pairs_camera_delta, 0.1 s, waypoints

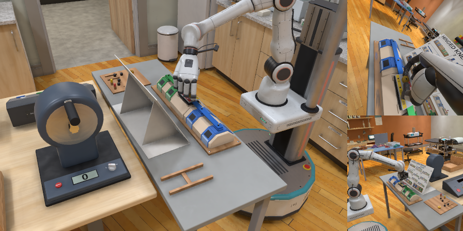R 80 -80 1364, -1 83 56, -19 55 -81, 5, tips 16 46 154, 32 84 156, 9 62 100, -14 58 89, -31 57 79. Base. Camera 825, 2 -81 -59

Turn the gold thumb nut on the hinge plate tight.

position x=+0 y=+0 z=+0 grip=+3 thumb thumb_x=+1 thumb_y=-3 thumb_z=+0 index index_x=+0 index_y=+3 index_z=+0 middle middle_x=+0 middle_y=+0 middle_z=+0 ring ring_x=+0 ring_y=+0 ring_z=+0 little little_x=+1 little_y=+0 little_z=-1 | base forward=+0 left=-1 turn_left=+0.0
